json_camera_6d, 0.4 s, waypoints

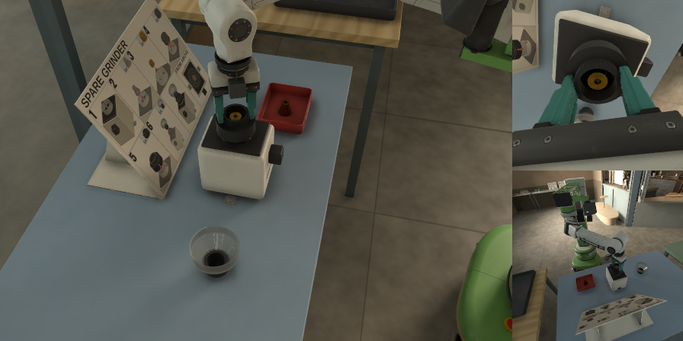R -44 -121 1131, 0 66 75, 98 -15 13, 55. Camera 981, 0 -66 -75
{"arm": {"position": [-0.044, -0.121, 1.131], "rotation": [-0.195, -0.737, 0.647, 0.981, -0.148, 0.127], "gripper": 0.055}}

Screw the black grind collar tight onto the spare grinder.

{"arm": {"position": [-0.044, -0.121, 1.132], "rotation": [0.612, -0.595, 0.521, 0.791, 0.459, -0.404], "gripper": 0.042}}
